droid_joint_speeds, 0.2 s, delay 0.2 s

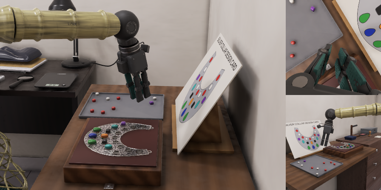R joints 117 39 66 90 -68 -70 -5, 852 -160 953, 16 19 -97, 76 -64 0, 21. Torso joints 483. Base. Camera 1123 -1292 1380, -21 91 -35, 97 23 1

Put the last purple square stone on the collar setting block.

[-0.03, -0.36, -0.02, -0.08, -0.04, 0.15, 0.54, 0.81, -0.009, 0.000, 0.000, 0.00]
